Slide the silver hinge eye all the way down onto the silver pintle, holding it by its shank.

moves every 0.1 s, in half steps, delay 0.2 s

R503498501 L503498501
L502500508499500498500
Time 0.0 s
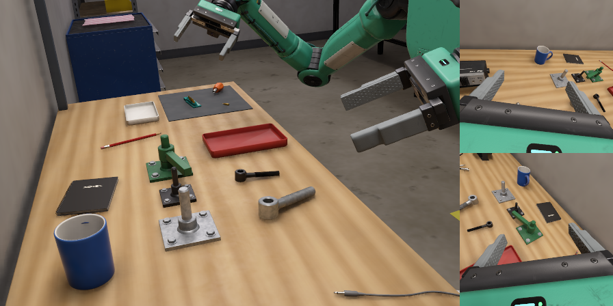C524 R479559542456550426412461526110e563595616 L535554386409538514513495599110e661554330

L503504522500500494493
L502512546501498483500
L502522573500496473493
L501528590497492470500
L502530594494488468493
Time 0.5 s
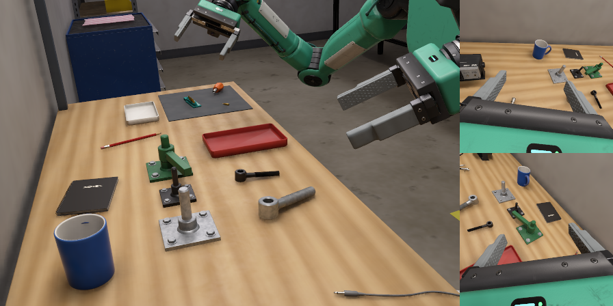C524 R479559543456550426412461526110e564595616 L535556393412546513512493599095e655557330

L503534591495482470500
L503538591494478473493
L501542590493476477500
L500544588494476481493e357508580
L499548584493474485500e374482574
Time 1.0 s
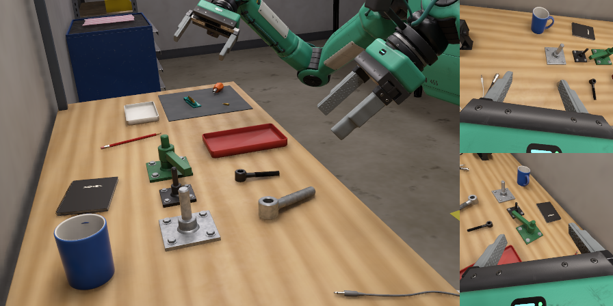C524 R479559543456550426412461526110e564595616 L534567420428569496493498600082e606566343

L498552580493472490493e385456575
L497558578494472495500e398446576
L495562573496474499493e411448578
L492566569495474504500e416452587
L490566564496474508493e425458590
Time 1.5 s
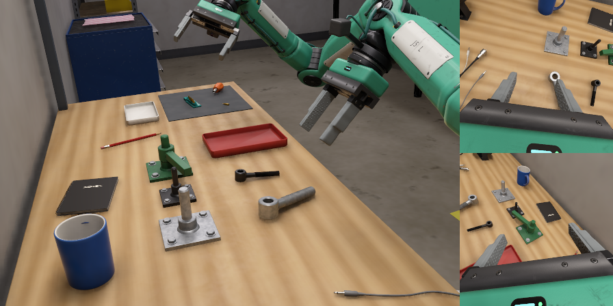C524 R479559543456550426412461526110e564595616 L533582442437573475468505595061e576556364

L490570562496474514500e430460599
L488572556496476516500e439462600
L488568550497480518500e449470599
L490558541497484518500e461480591
L494544527498488515500e474484571
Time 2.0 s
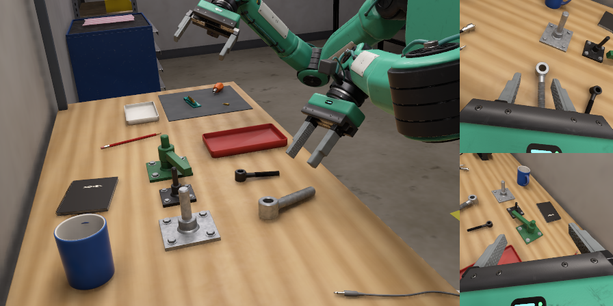C524 R479559543456550426412461526110e564595616 L529600456437565458448504585054e561547385

L496528516499492511500e484490545
L500512508e493494523
R503498497 Le498500507
L502500499
hold
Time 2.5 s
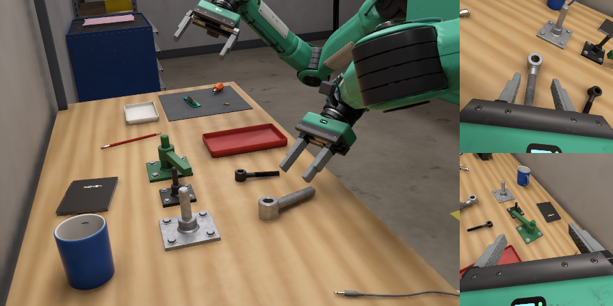C524 R479559543456550426412461526110e564595616 L527608462434558452441500581054e554544402

hold
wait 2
L506496498
hold
hold
L501500497500500500496
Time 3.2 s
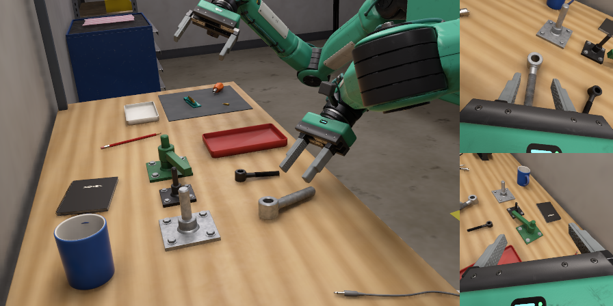C524 R479559543456550426412461526110e564595616 L527609462434558452441500581054e554544402

L498506492e499490498
L491516486500500500496e499486498
L486530481e501496496
L483540478501500502496
L483540480
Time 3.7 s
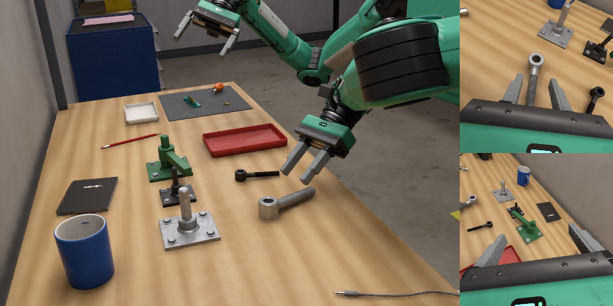C524 R479559543456550426412461526110e563595616 L526610460434558452441500581045e554542402

L487536485
L491526490
L496516495
L501506497
hold
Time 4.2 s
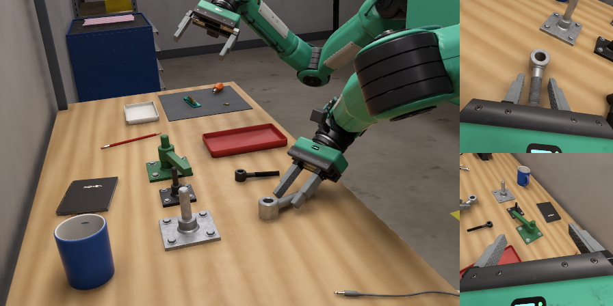C524 R479559543456550426412461526110e564595616 L521620456434558452441500581041e555546400

L501498497502500499460
L502498499502500499460
L502498499500500500469
hold
hold
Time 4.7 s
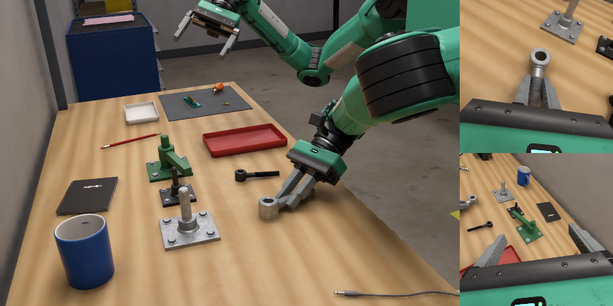C524 R479559543456550426412461526110e564595616 L521621456434558452441499581019e555546400

hold
L502484499500502500500
L500464500500504500500
L493432498502508499500
L484404495502512499500
L469400489501512497500
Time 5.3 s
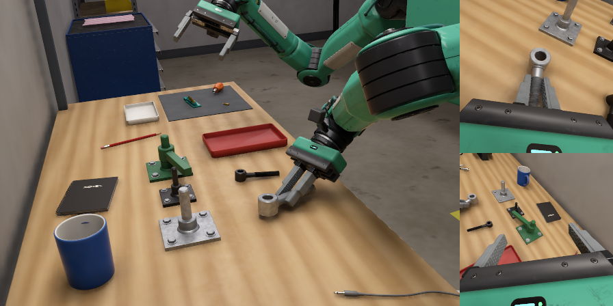C524 R479559543456550426412461526110e564595616 L521618456434559453442500582019e555544399

L451408484501512497500
L432428475500512500500
L417444469500512500500
L412468466502514499500
L410484467502514499500
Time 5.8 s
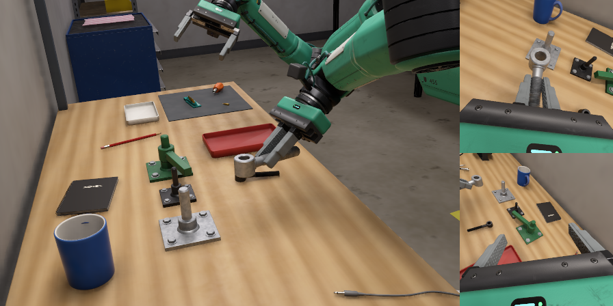C524 R479559543456550425412461526110e564595616 L508594452430561463453500588019e561525386

L422500470500510500500
L440508477500508500500
L464512486500506500500
L483512493e498508501
L497508497501502502500e497504505
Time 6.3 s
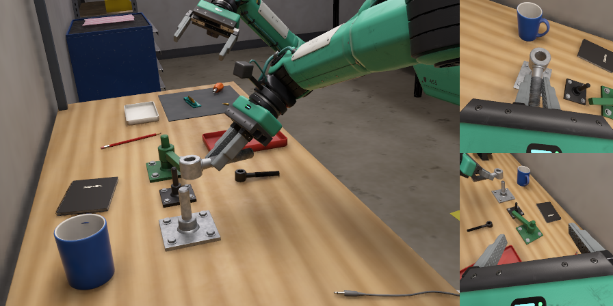C524 R479559543456550426412461526110e564595616 L488593445428563470462500592019e563525382

L502500499
hold
hold
hold
L502502499
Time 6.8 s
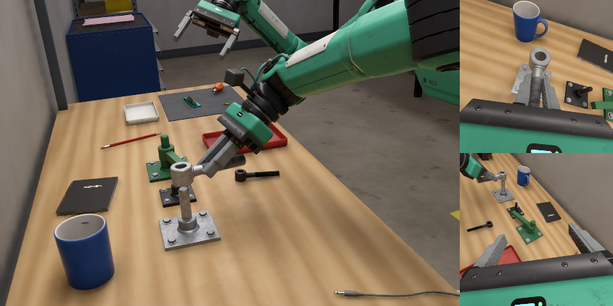C524 R479559543456550426412461526110e563595616 L485595444428563472463499593019e563526382

L502506499
L503508501
L503506501
L502508499
L504508499
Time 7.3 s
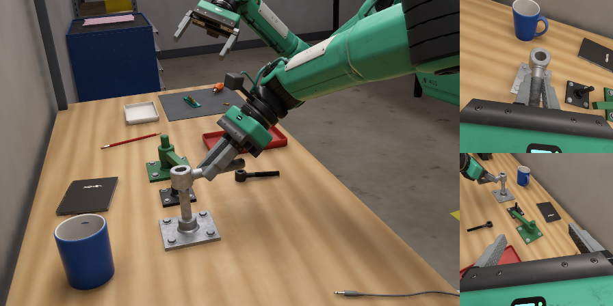C524 R479559543456550426412461526110e563595616 L485597445428563472463499593019e563527382

L504508499
L504508499
L504508499
L502508499
L502506499
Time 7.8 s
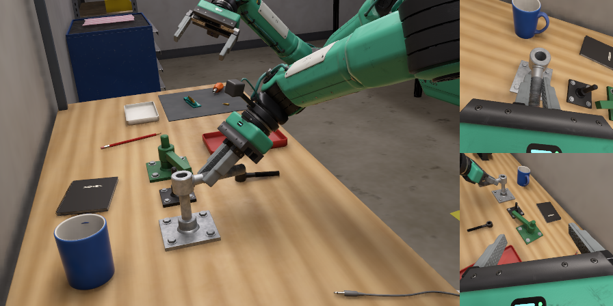C524 R479559543456550426412461526110e563595616 L485601444428563472463499593019e562529383

L504506499
L504508499
L502508499
L504506499
L504506499
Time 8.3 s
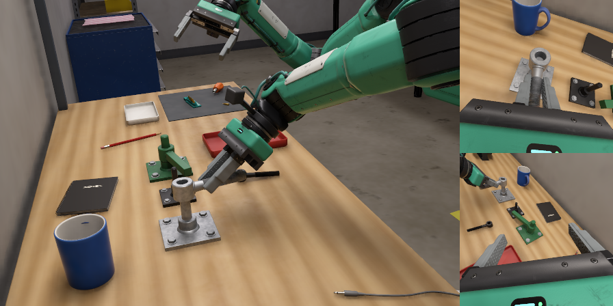C524 R479559543456550426412461526110e563595616 L485603444428563472463499593019e562531383

L502506499
L502506499
L504506499
L504508499
L502508499
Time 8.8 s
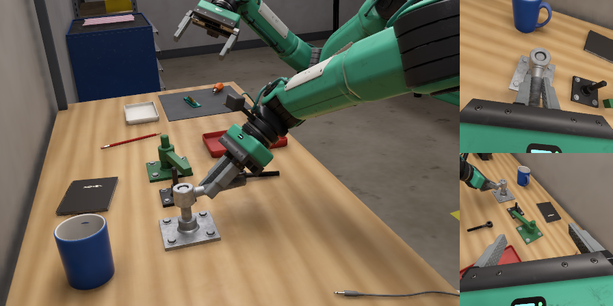C524 R479559543456550426412461526110e563595616 L485606444428563472463499593019e562533384

L502508499
L504508499
L504508499
L502506499
L502506499
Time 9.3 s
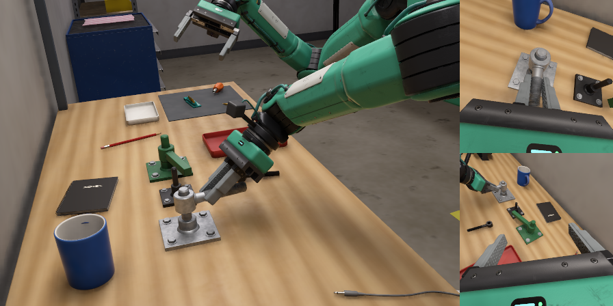C524 R479559543456550426412461526110e563595616 L485609444428563472463499593019e561535384

L504506499
L504506499
L502506499
L503506501
L504504499
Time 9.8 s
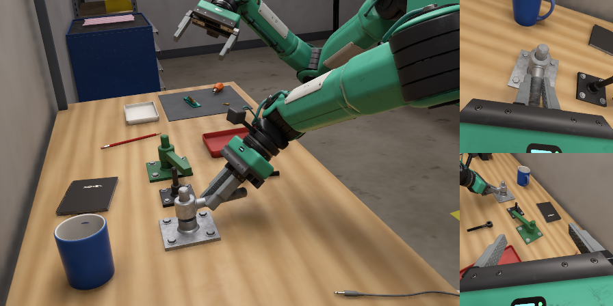C524 R479559543456550426412461526110e563595616 L485612444428563472463499593019e561537384

L504502499
hold
hold
L502500499500500500522
hold
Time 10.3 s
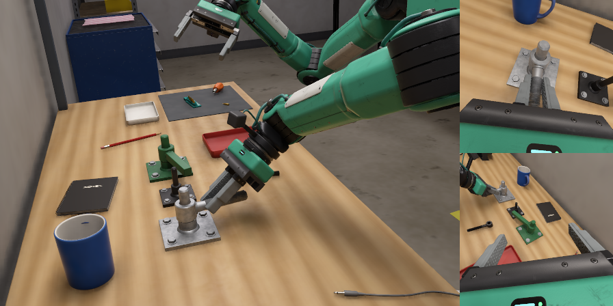C524 R479559543456550426412461526110e563595616 L485613445428563472463499593019e561538385

hold
hold
L504494499
L509482501
L516464505
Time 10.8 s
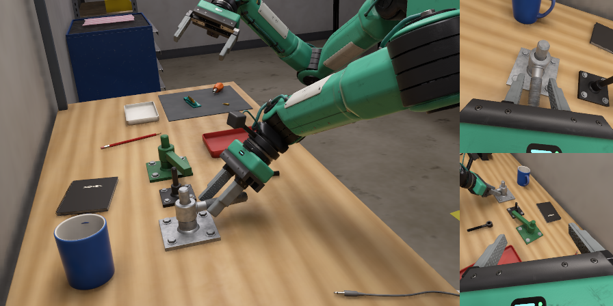C524 R479559543456550426412461526110e563595616 L485614445428563472463499593041e561538385

L530436510e505458494
L542412514e509440489
L549400516e512434490
L547408517
L535430512
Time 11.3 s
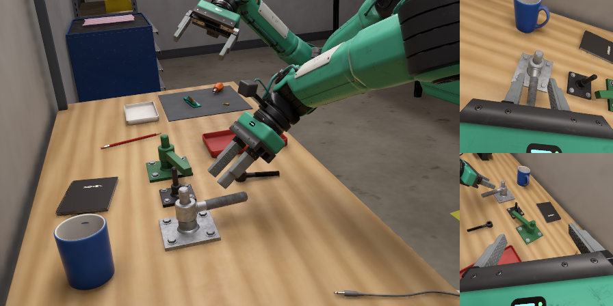C524 R479559543456550425412461526110e564595616 L491598447427563472463499593041e562529383

L521460506
L511482503
hold
hold
hold
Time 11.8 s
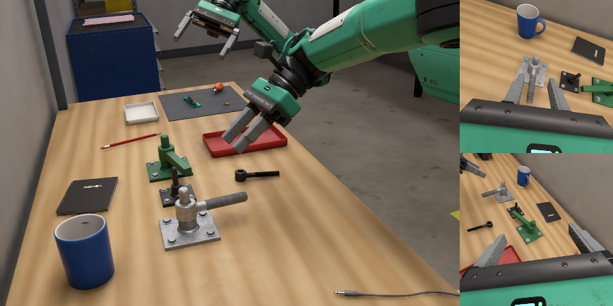C524 R479559543456550426412461526110e564595616 L498586450428563472463499593041e564520382

hold
hold
hold
hold
hold
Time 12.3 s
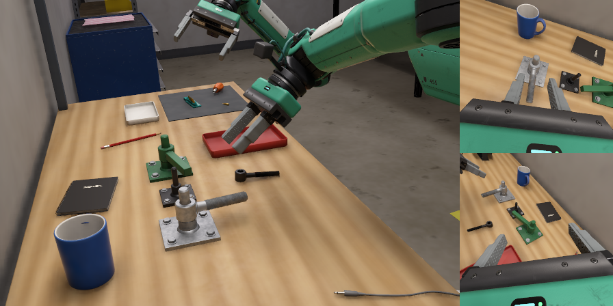C524 R479559543456550426412461526110e564595616 L498586450428563472463499593041e564520382

hold
hold
hold
hold
hold
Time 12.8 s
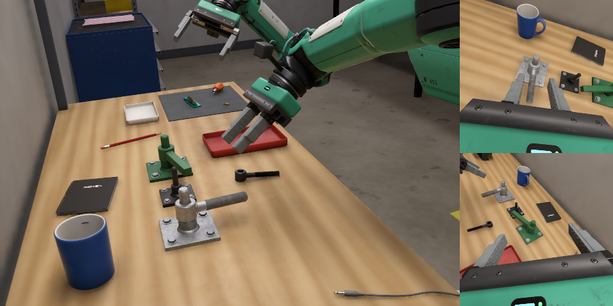C524 R479559543456550426412461526110e564595616 L498586450428563472463499593041e564520382

done
